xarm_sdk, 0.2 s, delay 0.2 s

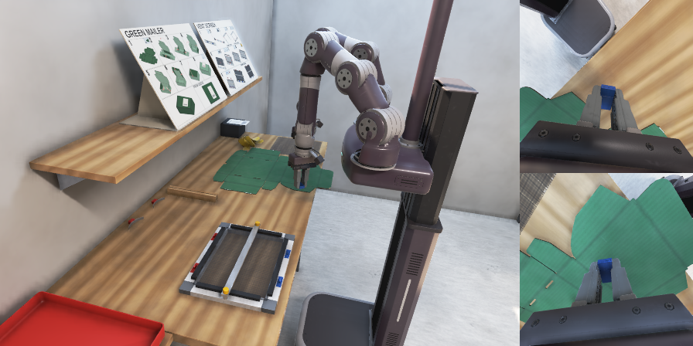R 330 -276 76, 0 0 -100, -82 57 0, 20. L 286 7 73, -1 1 -100, 80 60 0, 20. Base. Camera 157 1179 681, 22 -87 -44, -96 -26 4
right.set_servo_cartesian([330.3, -276.2, 75.7, -179.9, 0.2, -124.8])
right.set_gripper_position(179)
left.set_servo_cartesian([286.5, 6.5, 72.6, -179.8, -0.7, 127.1])
left.set_gripper_position(179)
base.move(0.0, 0.0, 0.0)

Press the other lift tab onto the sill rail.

right.set_servo_cartesian([330.4, -272.2, 77.1, -179.8, 0.1, -124.7])
right.set_gripper_position(2)
left.set_servo_cartesian([287.0, 10.4, 72.9, -179.7, -0.5, 127.1])
left.set_gripper_position(0)
base.move(0.0, 69.1, 0.2)
